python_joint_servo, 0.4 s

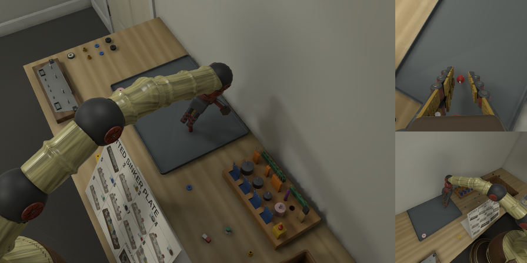R joints -31 58 7 50 22 72 -114, 646 490 86, -27 25 -93, 68 74 0, 30. Torso joints 184. Base. Camera 491 -356 1196, 12 57 -81, 98 -22 -1
arm.servo_j([-0.547, 1.008, 0.130, 0.873, 0.382, 1.257, -1.996])
arm.gripper.move(0.030)
torso.move(0.184)
base.move(0.000, 0.000, 0.000)

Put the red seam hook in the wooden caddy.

arm.servo_j([-0.546, 1.010, 0.130, 0.872, 0.384, 1.258, -1.997])
arm.gripper.move(0.006)
